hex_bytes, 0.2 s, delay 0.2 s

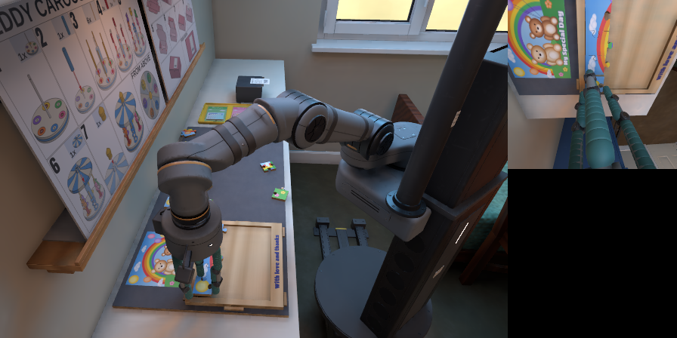R -104 592 377, -1 100 0, 74 1 67, 46. Base. Camera 633, 0 61 79, 100 -1 0

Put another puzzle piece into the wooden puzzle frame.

800800800800800800B72800800800
